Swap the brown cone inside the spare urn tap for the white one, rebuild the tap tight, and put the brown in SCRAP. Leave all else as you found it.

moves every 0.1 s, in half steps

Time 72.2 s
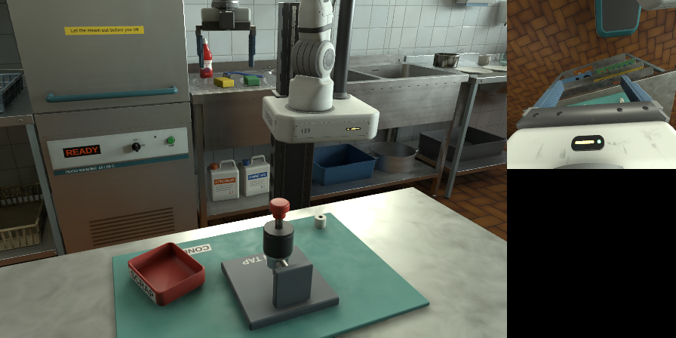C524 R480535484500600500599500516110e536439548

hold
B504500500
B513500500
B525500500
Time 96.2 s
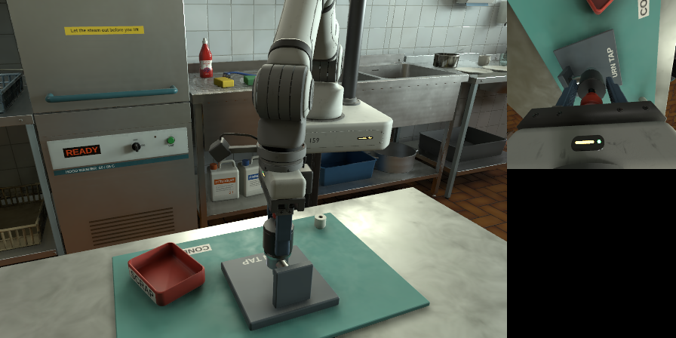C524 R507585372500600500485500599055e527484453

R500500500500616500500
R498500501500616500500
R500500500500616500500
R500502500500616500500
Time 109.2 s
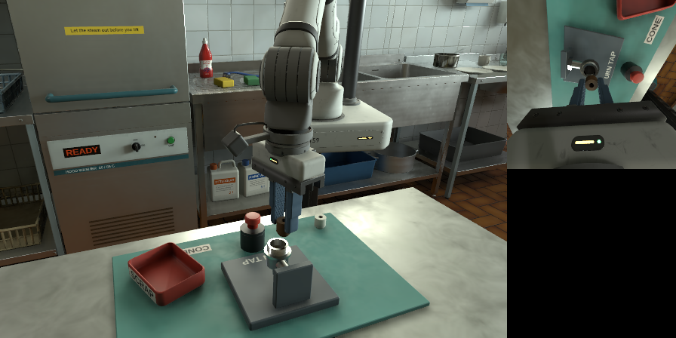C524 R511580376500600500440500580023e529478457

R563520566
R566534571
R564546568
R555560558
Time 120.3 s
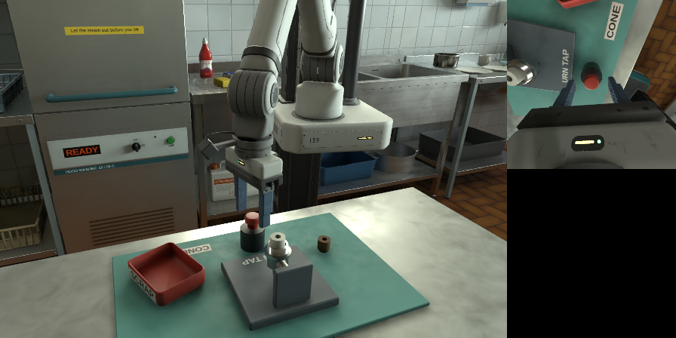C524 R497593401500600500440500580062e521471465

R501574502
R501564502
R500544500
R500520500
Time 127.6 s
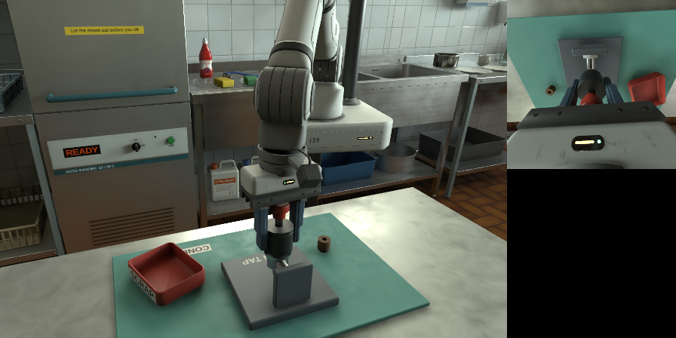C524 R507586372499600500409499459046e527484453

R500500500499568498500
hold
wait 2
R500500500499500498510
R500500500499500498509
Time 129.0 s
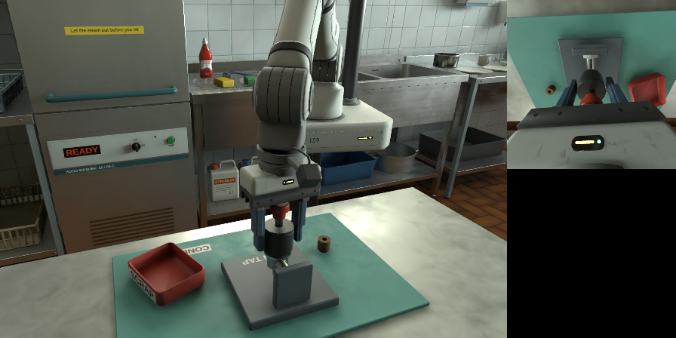C524 R507586372500600500414500450055e527484453

R500500500500388500500
R500500500500390500500
R500500500500390500500
R500500500499388498500
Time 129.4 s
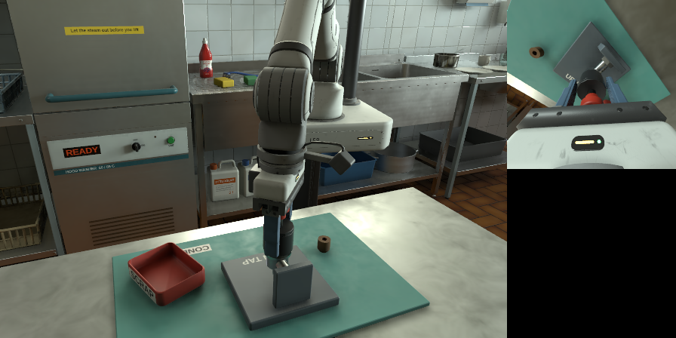C524 R507586372500600500476500403055e527484453

R500500500499388498500
R500500500500390500500
R500498500500390500500
R500498500500388500500
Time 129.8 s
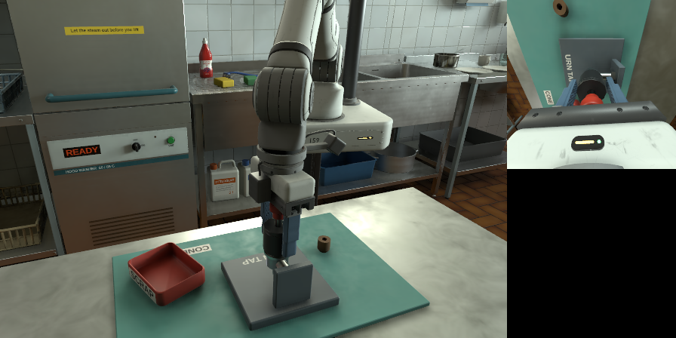C524 R507586372500600500554500416055e527484453

R498500501500388500500
R501500502500390500500
R501500502500390500500
R500498500500388500500
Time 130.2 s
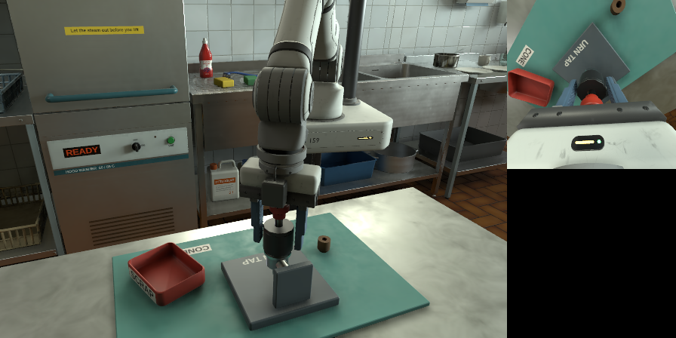C524 R507586373500600500598500480055e527484453

R500500500500388500500
R500500500500390500500
R500500500500390500500
R500498500500388500500
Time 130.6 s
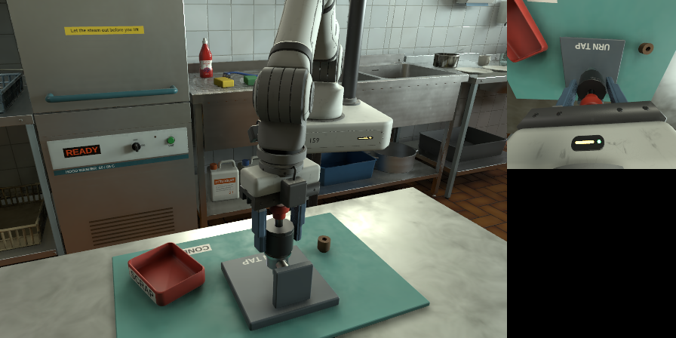C524 R507586372500600500582500557055e527484453

R500500500499388498500
R500500500499390498500
R499500502500390500500
R501498502500388500500
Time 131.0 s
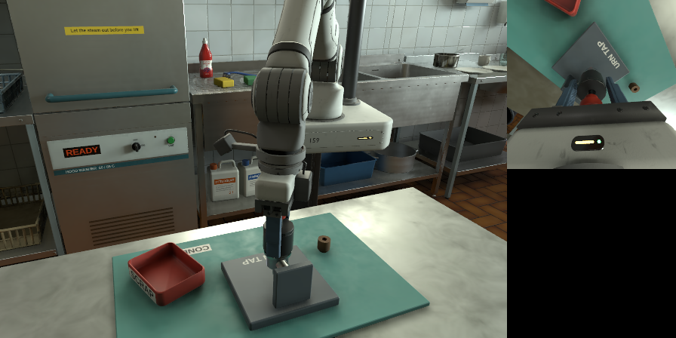C524 R507586372500600500516500599055e527484453

R500498500500388500500
R500500500500390500500
R500500500500414500500
R500498500500456500500
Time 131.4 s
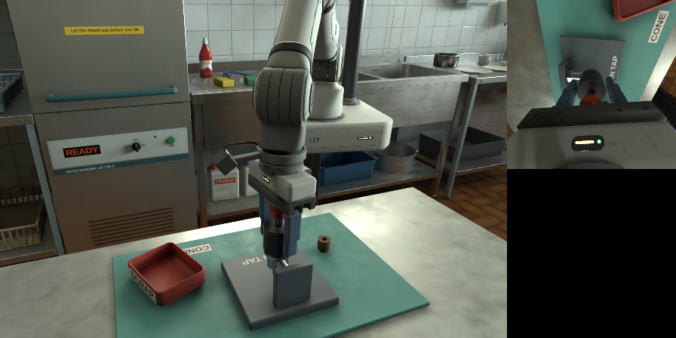C524 R507586372500600500444500583055e527485452

R500498500
hold
R500500500500500500460
R500500500500500500460
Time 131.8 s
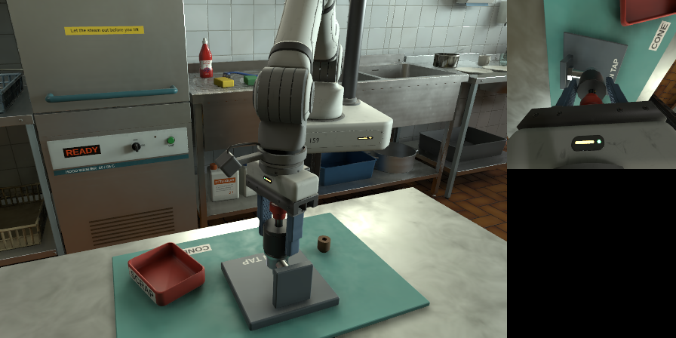C524 R507586372500600500440499580051e527485452

R501500502500500500460
R501500502500500500460
R501500502500500500490
R501500502500500500490
R500500500500524500490
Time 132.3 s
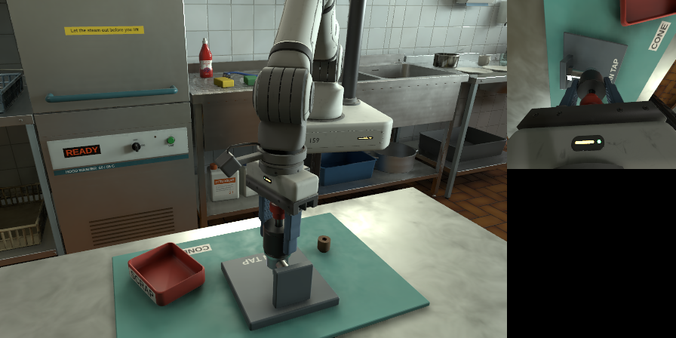C524 R507586372500600500440500580046e527484452

R500500500500568500500
R500500500500600500500
R500500500500610500500
R500500500500610500500
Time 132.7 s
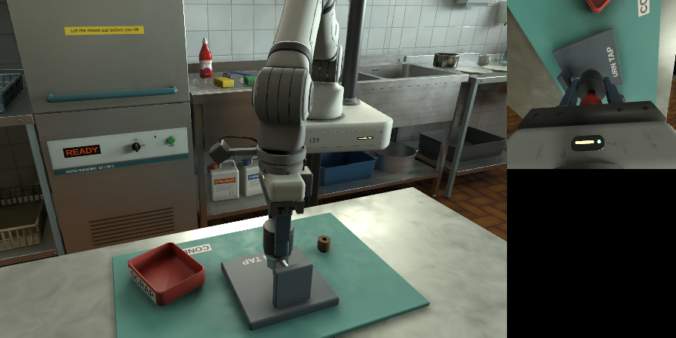C524 R507586372500600500487500599046e527485452

R500500500500610500500
R500500500501612502500
R500500500501612502500
R500500500501612502500
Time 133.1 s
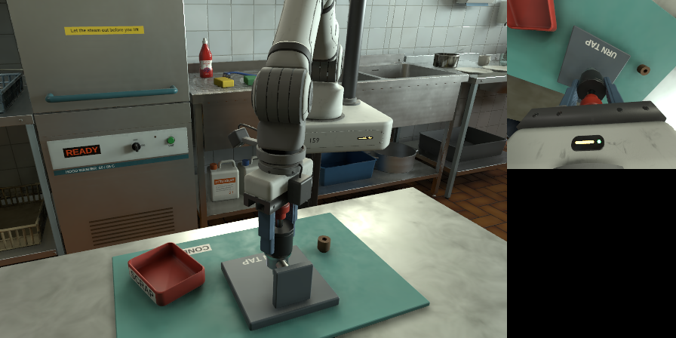C524 R507586372500600500570500572046e527484453

R500500500501610502500
R500500500502610501500
R500500500502610501500
R500500500502612501500
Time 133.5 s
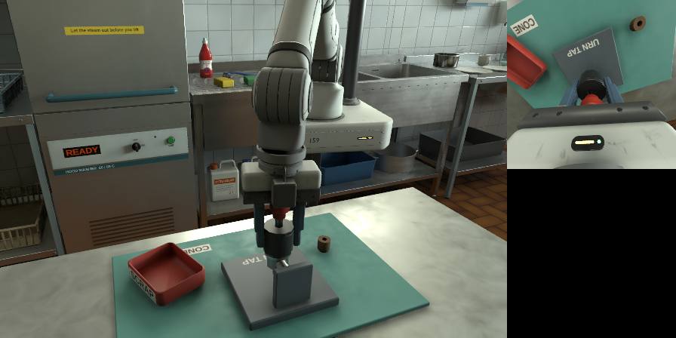C524 R507586372500600499600500500046e527484453

R500500500502612501500
R500500500502612501500
R500500500502610499500
R500500500502610499500
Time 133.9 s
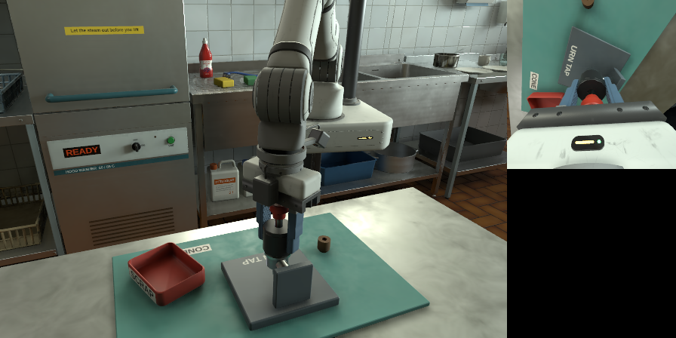C524 R507586372500600499576499435046e527484453

R500500500502612499500
R500500500502612499500
R501500502502612499500
R501500502502612499500
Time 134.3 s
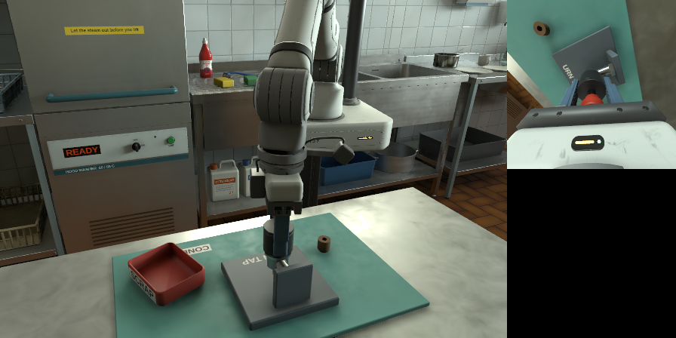C524 R507586372499600499496499400046e527484453

R501500502502612499500
R501500502502610499500
R501500502502610499500
R501500502501612498500
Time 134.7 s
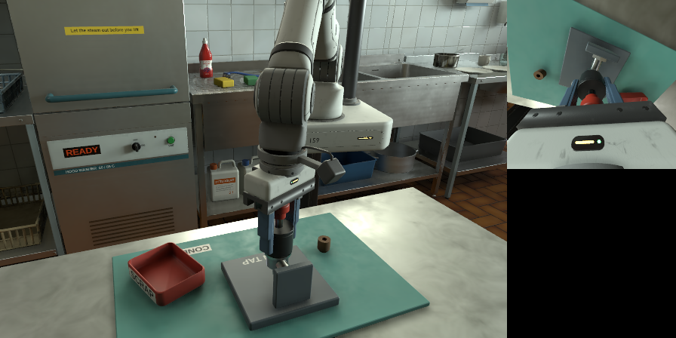C524 R507586372499600499425499434046e527484453

R501500502501612498500
R501500502501588498500
R501500502501544498500
hold
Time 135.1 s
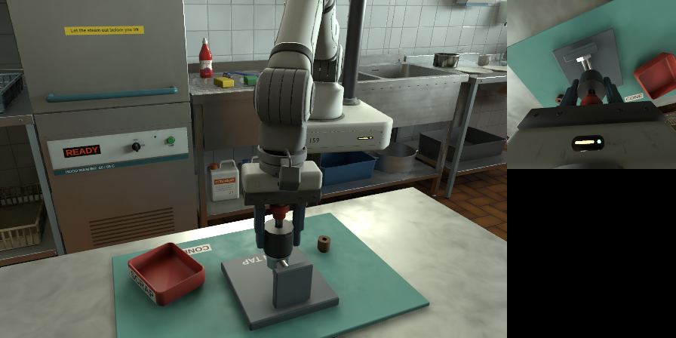C524 R507587372499600500401499487046e527484452

hold
R501500502499500498510
R501500502499500498509
hold
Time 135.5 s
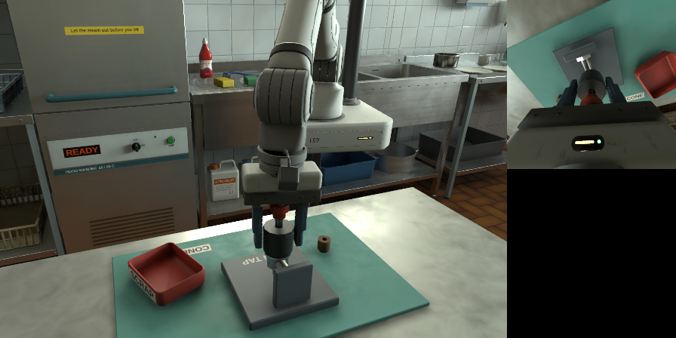C524 R507587373500600500401500488056e527484453

hold
R500498500500492500500
R500498500500454500500
R500498500500412500500
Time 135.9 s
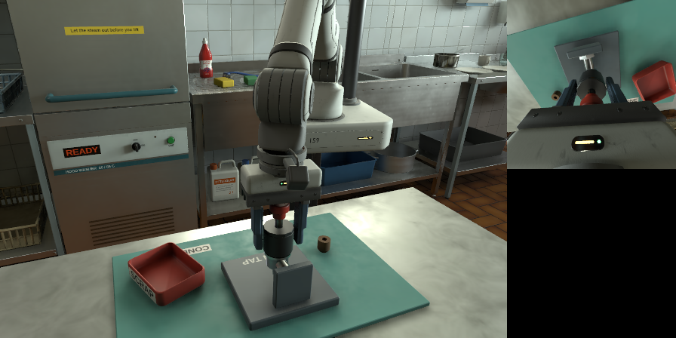C524 R507586373500600500406500466055e527484453

R500500500500390500500
R500500500500384500500
R500500500500384500500
R500500500499384498500
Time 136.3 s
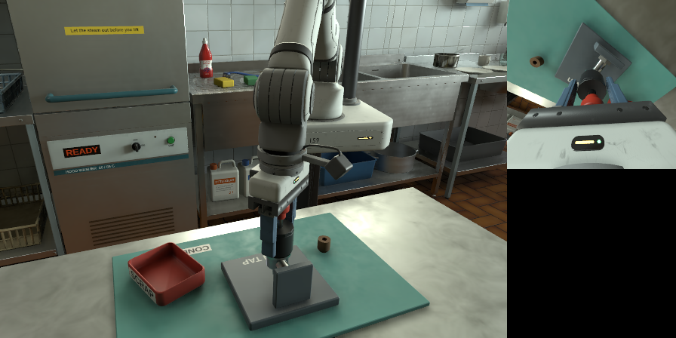C524 R507587373499600500452500412055e527484453

R500500500499384498500
R500500500500384500500
R500498500500384500500
R500498500500384500500
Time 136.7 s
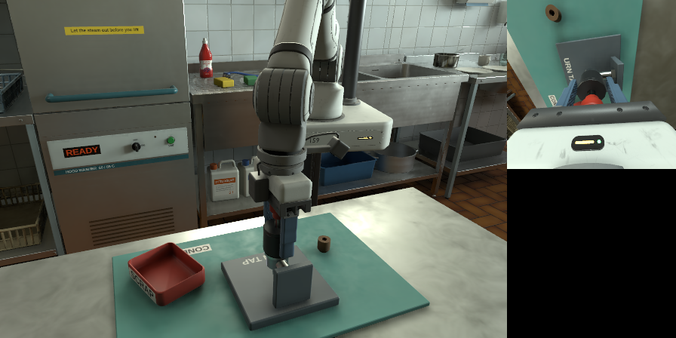C524 R507586372500600500543500410055e527484453

R498500501500386500500
R500500500500386500500
R500500500500384500500
R500498500500384500500
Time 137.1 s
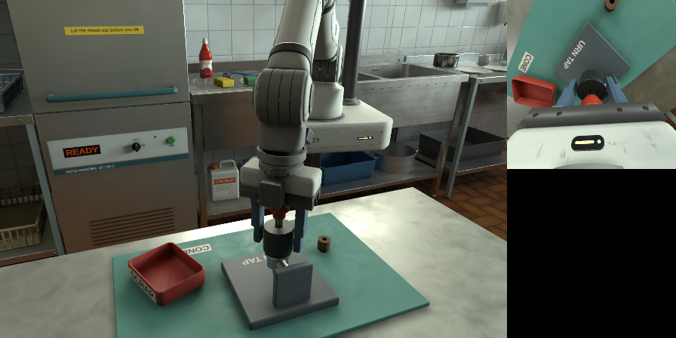C524 R507587372500600500596500472055e527485452

R501500502500384500500
R501500502500384500500
R500500500500384500500
R500498500500386500500
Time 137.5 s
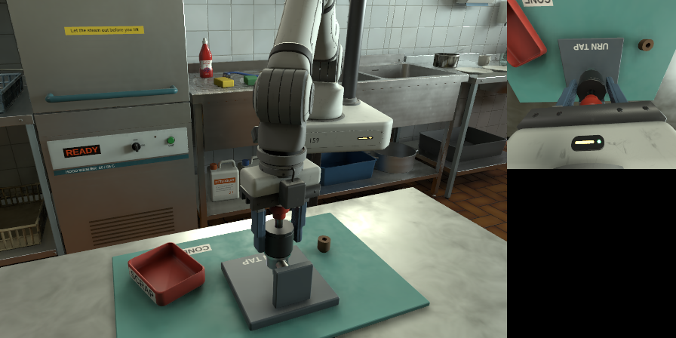C524 R507587372500600500590500543055e527484453

R500498500500386500500
R500498500500392500500
R500500500500430500500
hold
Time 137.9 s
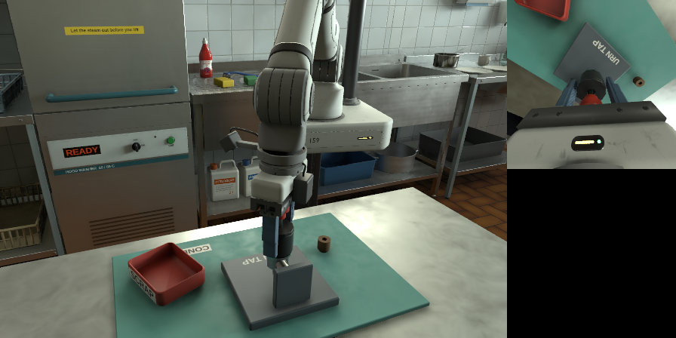C524 R507587372500600500539500592055e527484452

R500500500500496500500
R500500500500500500460
R500500500500500500460
R500498500500500500460
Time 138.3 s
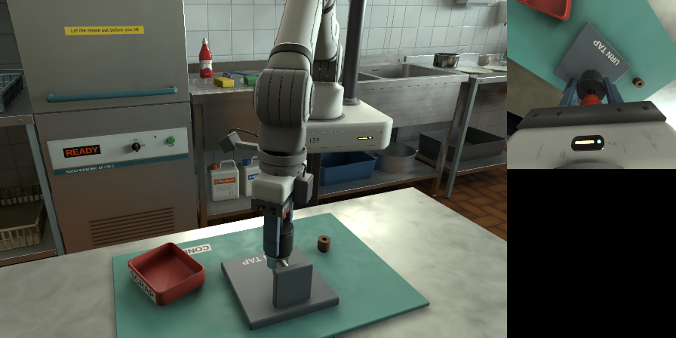C524 R507587372500600500539500592046e527485452

R500498500500500500490
R500498500500508500490
R500498500500546500490
R500498500500590500500
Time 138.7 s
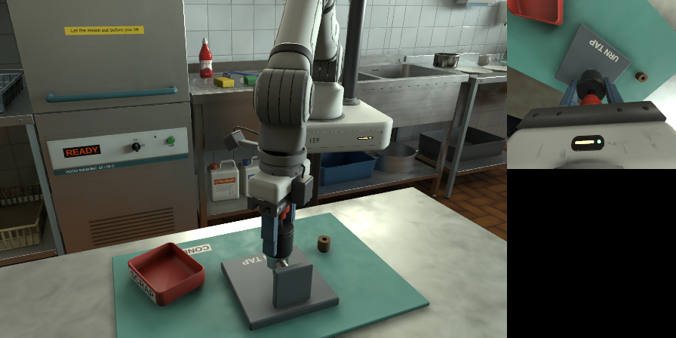C524 R507587372500600500558500581046e527485452

R500498500500612500500
R501498502500614500500
R501498502500616500500
R501498502500616500500
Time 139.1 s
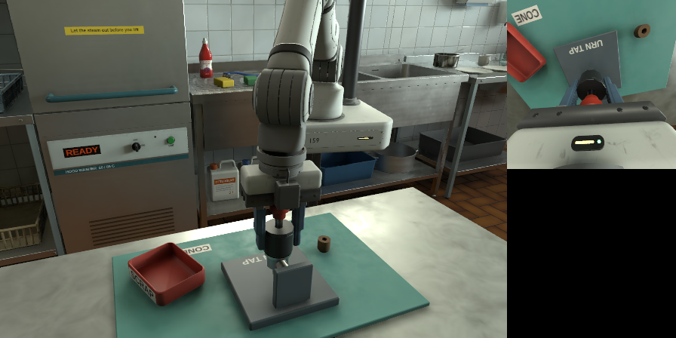C524 R507587372500600500598500522046e527485452

R501498502500616500500
R501498502500616500500
R501498502500616500500
R501498502500616500500
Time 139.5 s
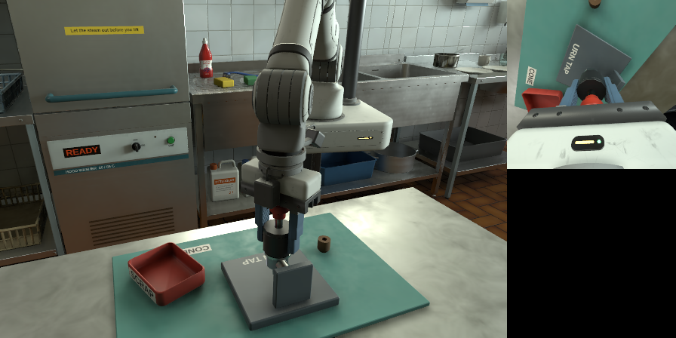C524 R507587372500600499575500434046e527484453

R501498502502616499500
R501498502502616499500
R501498502502616501500
R501498502502614499500
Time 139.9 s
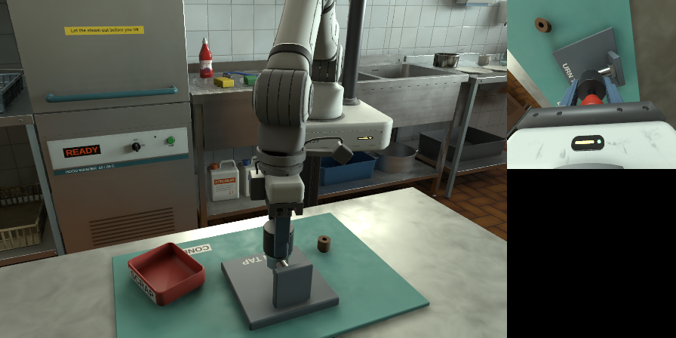C524 R507587372500600499501499400046e527484453

R501498502502614499500
R501498502502616499500
R501498502502616499500
R501498502502616499500
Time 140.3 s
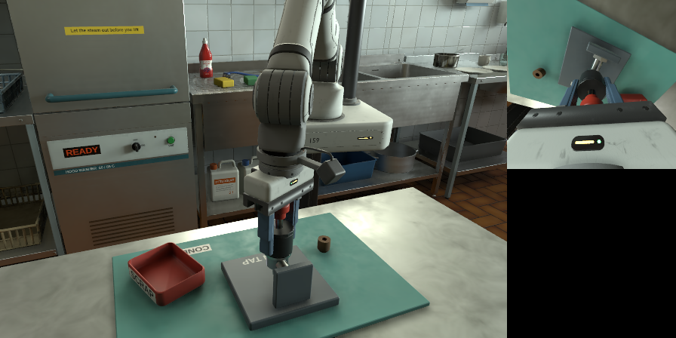C524 R507587372500600499427499432046e527484453

R501498502502616499500
R500498500502608499500
R500498500502570499500
hold
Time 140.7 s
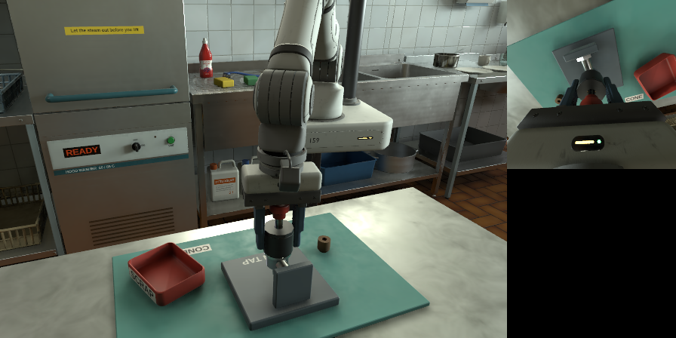C524 R507587372499600499401499487046e527485452

hold
hold
R500498500502500499510
R500498500502500499509
hold
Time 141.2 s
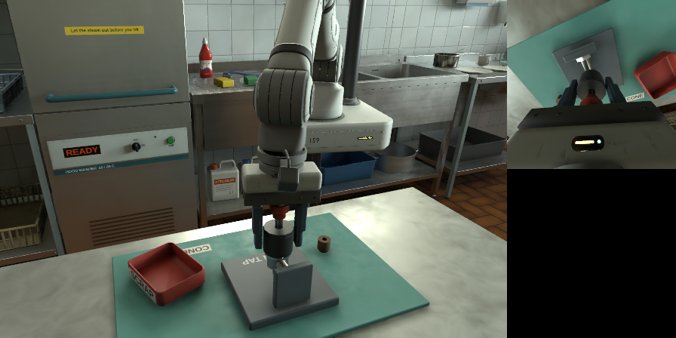C524 R507587372499600500401499488055e527485452

hold
R501500502499476498500
R501500502499430498500
R500500500500398500500
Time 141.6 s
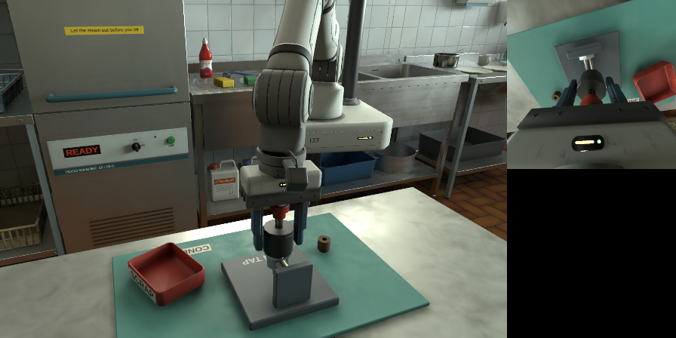C524 R507587373500600500406500466055e527485452

R500500500500386500500
R500500500500384500500
R498498501499384498500
R500498500499384498500
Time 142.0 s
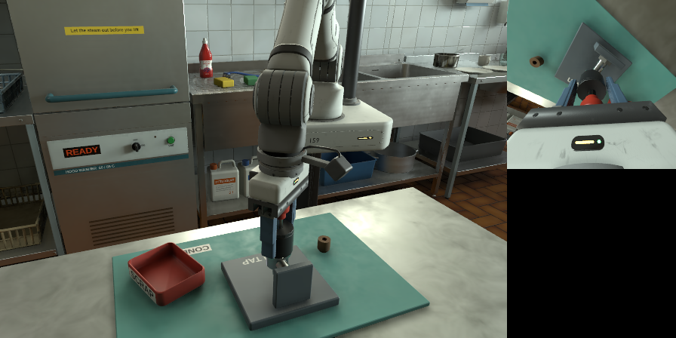C524 R507587372500600500462500408055e527485452

R500500500500384500500
R500500500500384500500
R500500500500386500500
R500498500499386498500
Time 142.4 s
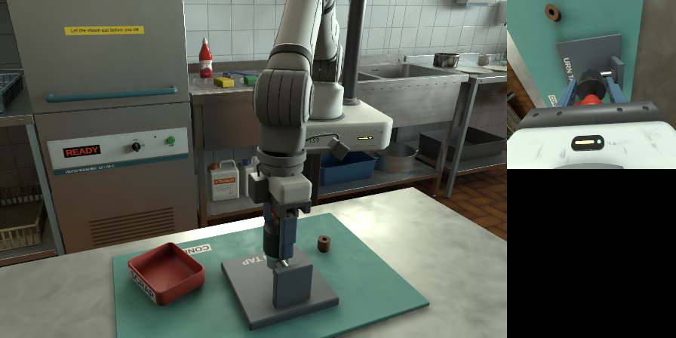C524 R507587372500600500543500410055e527485452

R501498502499384498500
R501498502500384500500
R500500500500384500500
R500500500500384500500
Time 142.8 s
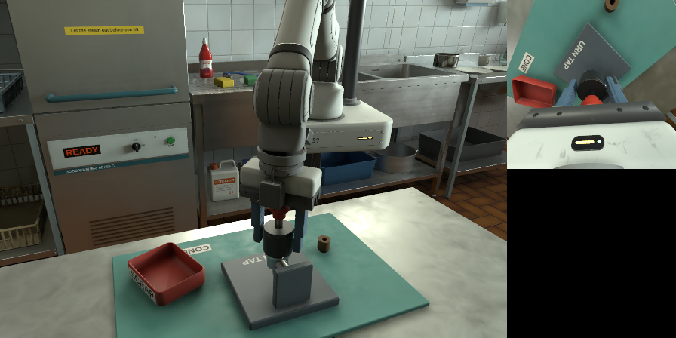C524 R507587373500600500592500461055e527485452

R498500501500384500500
R500500500500386500500
R500500500499386498500
R500500500499384498500
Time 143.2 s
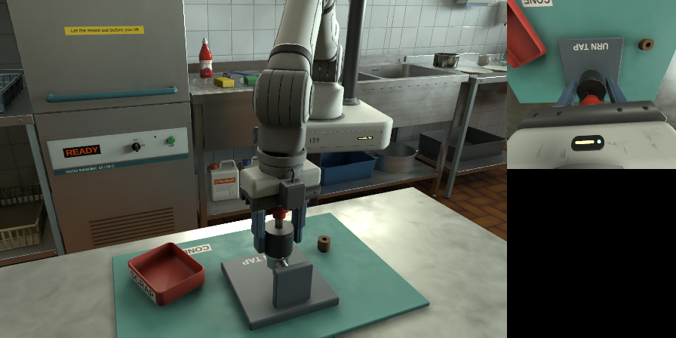C524 R507587372500600500586500552055e527485452

R498498501500384500500
R501498502500410500500
R502500501500454500500
R500500500
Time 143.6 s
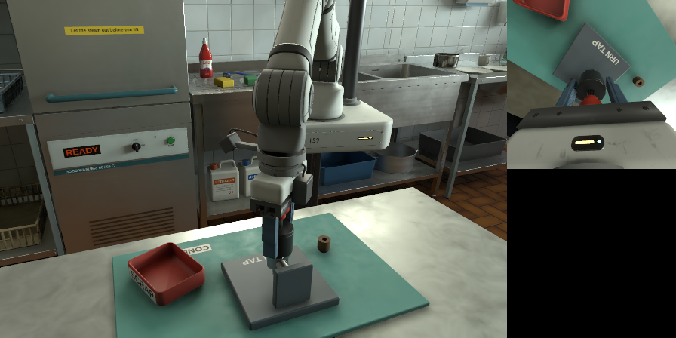C524 R507587373500600500540500592055e527485452

hold
R500500500500500500460
R500500500500500500460
R500500500500500500460
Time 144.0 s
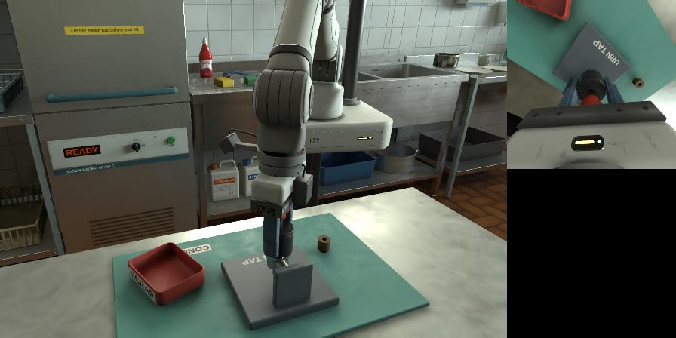C524 R507587372500600500539500592046e527485452

R500498500500500500490
R500498500500524500490
R500498500500566500490
R500498500500598500500
